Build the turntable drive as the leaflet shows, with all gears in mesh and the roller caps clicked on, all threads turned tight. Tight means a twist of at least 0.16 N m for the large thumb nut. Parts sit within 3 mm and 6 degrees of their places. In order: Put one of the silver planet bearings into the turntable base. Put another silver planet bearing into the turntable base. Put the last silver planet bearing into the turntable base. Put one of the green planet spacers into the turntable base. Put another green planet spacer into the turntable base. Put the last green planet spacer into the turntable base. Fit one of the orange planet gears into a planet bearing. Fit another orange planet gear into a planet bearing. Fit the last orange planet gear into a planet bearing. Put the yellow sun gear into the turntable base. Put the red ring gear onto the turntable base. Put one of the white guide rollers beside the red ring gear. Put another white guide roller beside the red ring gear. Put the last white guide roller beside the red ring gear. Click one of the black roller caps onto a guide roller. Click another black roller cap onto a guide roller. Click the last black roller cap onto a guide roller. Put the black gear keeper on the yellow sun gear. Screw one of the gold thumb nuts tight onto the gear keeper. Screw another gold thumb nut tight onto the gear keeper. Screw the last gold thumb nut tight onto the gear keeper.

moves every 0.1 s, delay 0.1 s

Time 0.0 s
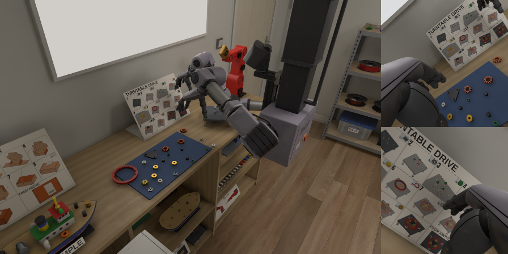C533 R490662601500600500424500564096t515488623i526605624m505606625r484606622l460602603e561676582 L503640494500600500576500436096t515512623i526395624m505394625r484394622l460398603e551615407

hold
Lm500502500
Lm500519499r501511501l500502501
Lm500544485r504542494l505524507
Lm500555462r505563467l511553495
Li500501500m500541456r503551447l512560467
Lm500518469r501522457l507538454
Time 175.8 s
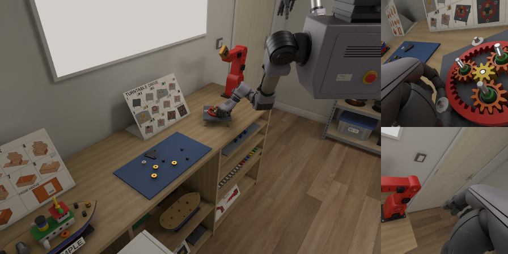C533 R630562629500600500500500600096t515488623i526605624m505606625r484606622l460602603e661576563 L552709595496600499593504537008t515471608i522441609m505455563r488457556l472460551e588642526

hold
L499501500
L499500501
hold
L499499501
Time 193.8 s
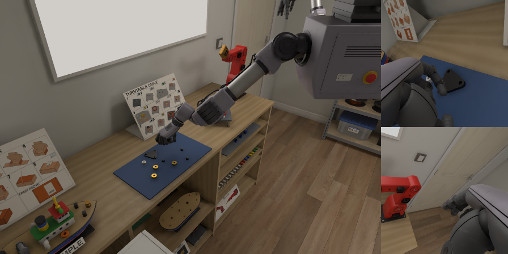C533 R630562629500600500500500600096t515488623i526605624m505606625r484606622l460602603e661576563 L464708521500600499593501537017t515476608i523432610m505456574r489460566l473462559e518620464

L453510460500500500500
L458509463
L468507472
L480505481
L491503491
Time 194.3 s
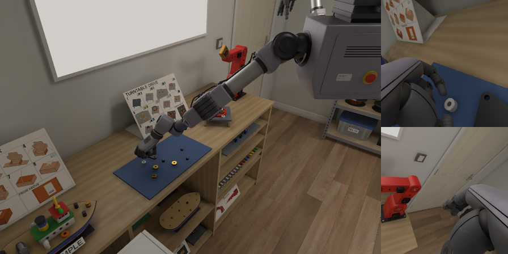C533 R630562629500600500500500600096t515488623i526605624m505606625r484606622l460602603e661576563 L441712502500600500593500537017t515476608i523432610m505456574r489460566l473462559e515617465

L498502497
hold
hold
L500506502
L500513502
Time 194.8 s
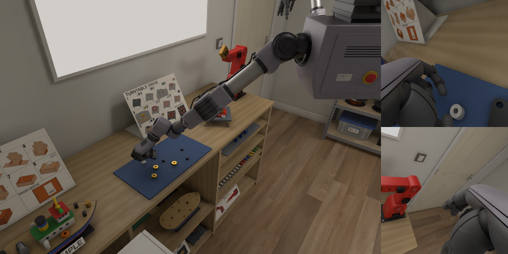C533 R630562629500600500500500600096t515488623i526605624m505606625r484606622l460602603e661576563 L438713499500600500593500537017t515476608i523432610m505456574r489460566l473462559e515618466

L501516501
L500515500t500498500i500501500
L500511500t500497499i500503499r500500499
L501508501t500499500i500502500r500499500
L500505500t500496500i500504500r500500501
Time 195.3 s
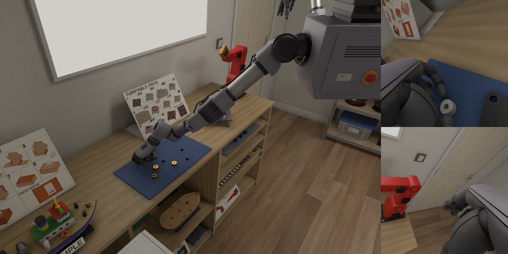C533 R630562629500600500500500600096t515488623i526605624m505606625r484606622l460602603e661576563 L438720500500600500593500537015t516474608i523433610m505456574r489460566l473462559e520626473

L500503500i500505500r500500501
Li500505500
L500501500t500498500i500505500
Lt500501499i500501499r500500499
Lt501498499i500503498m500500498r500500498l500500499
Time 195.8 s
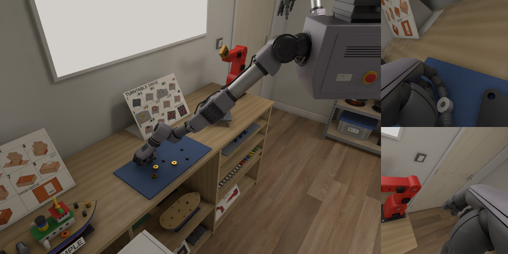C533 R630562629500600500500500600096t515488623i526605624m505606625r484606622l460602603e661576563 L438721500500600499593500537009t515471608i522438610m505456574r489460566l473462559e521627475

Lt501495498i500505497m500500497r500500497l500500497
Lt501494498m500500497r500500497
L500498500t500493498i499506498m500500497r500500497
L500488500m500500497r500500497l500500498
L501477502501500500500m500500497r500500497l500500498
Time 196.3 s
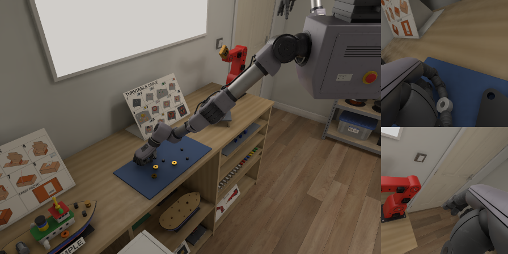C533 R630562629500600500500500600096t515488623i526605624m505606625r484606622l460602603e661576563 L439721500500600500593500537008t515471607i522439609m505456571r489460563l473462556e521627475

L507471510501502500500i499507497m500500497r500500497l500500498
L518472520500505499500t502494498m500500497r500499497l500499498
L531479533500508499500
L538487542500510499500m500500497r500499498l500499498
L542491548500511500500
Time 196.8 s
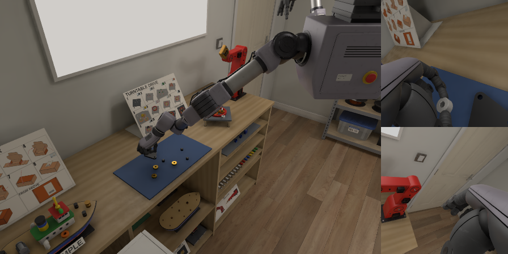C533 R629562629500600500500500600096t515488623i526605624m505606625r484606622l460602603e661576563 L446709508499600500595501531008t515470608i522439610m505456566r488459558l473462553e513613463

L543491549500511500500
L543491548500511500500m500499498r500499499l500499499
L542491548501511500500
L542491548501511499500
L542491548500511500500
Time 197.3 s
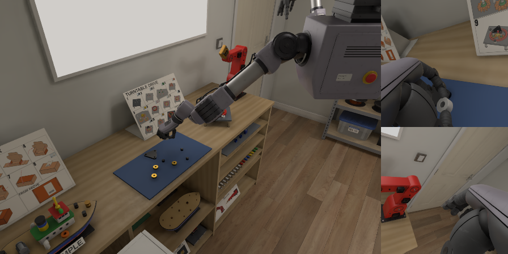C533 R630562629500600500500500600096t515488623i526605624m505606625r484606622l460602603e661576563 L469704533499600501599501511008t515470608i522439610m505455563r488458556l472460552e518621465

L543490549500512500500
L544491549500512500500
L542491548500511500500
L543491549501511500500
L543492549501512500500
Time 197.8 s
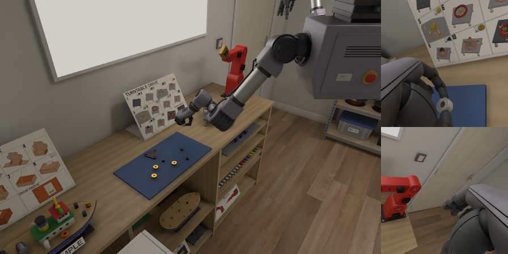C533 R630562629500600500500500600096t515488623i526605624m505606625r484606622l460602603e661576563 L492699559499600500600501490008t515470608i522439610m505455562r488458556l472460551e533638476

L543493548500511501500
L543495548500511501500
L542496547500511500500
L542496548500512500500
L543497549501512500500
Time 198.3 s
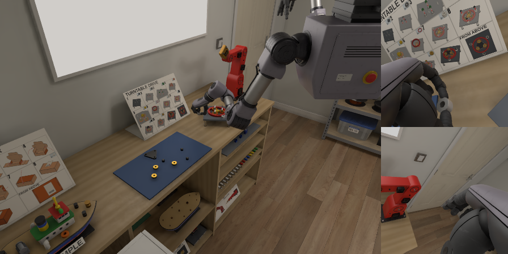C533 R630562629500600500500500600096t515488623i526605624m505606625r484606622l460602603e661576563 L515695585498600501595502470008t515470608i522439610m505455562r488458556l472460551e556648496

L542499548501511501500
L543499548500511501500
L543499548500511500500
L541500546501511500500
L538501542501510500500t501494499i500508496r500499499l500499499
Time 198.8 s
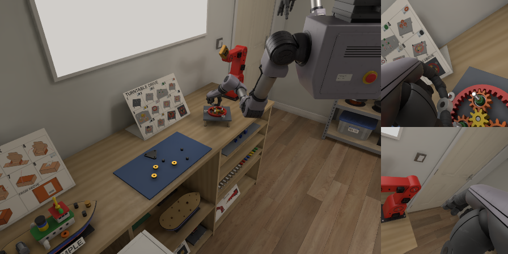C533 R630562629500600500500500600096t515488623i526605624m505606625r484606622l460602603e661576563 L538694611498600501587503450008t515470608i522439610m505455562r488458556l472460551e575646518

L533503537501509500500
L522509525501506500500
L512514513
L504512504500501500500
hold
